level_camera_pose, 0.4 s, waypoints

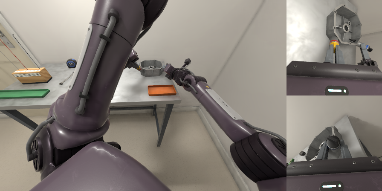R 154 322 608, -23 24 94, 81 59 4, 29. L -41 288 568, 46 70 55, 83 -56 2, 4. Camera 387, 0 69 72, 100 0 0
R538581402477524594581559504029 L490572392546570555583444502004

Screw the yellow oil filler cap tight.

R538581402477524594580559505001 L490572392545571555579497439000
